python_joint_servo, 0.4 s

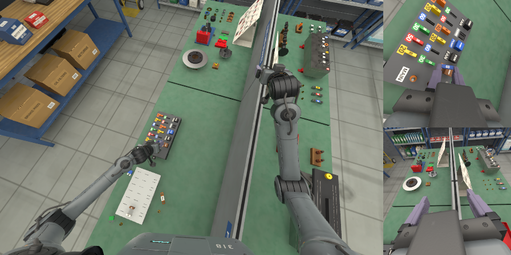R joints 25 21 -11 105 0 -70 21, 684 -314 511, 85 -19 -49, -16 -98 9, 94. L joints -6 40 -34 99 -15 -32 70, 427 222 121, 54 -25 -80, 0 -96 30, 28. Torso joints 716. Base. Camera 216 3 973, 36 2 -93, 6 -100 0
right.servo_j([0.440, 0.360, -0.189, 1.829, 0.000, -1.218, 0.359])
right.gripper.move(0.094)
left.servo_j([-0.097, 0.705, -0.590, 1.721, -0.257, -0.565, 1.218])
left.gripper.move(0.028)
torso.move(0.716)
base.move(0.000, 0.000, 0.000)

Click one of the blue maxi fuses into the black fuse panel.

right.servo_j([0.439, 0.359, -0.187, 1.829, -0.002, -1.218, 0.358])
left.servo_j([0.065, 0.699, -0.719, 1.563, -0.195, -0.567, 0.870])
left.gripper.move(0.000)
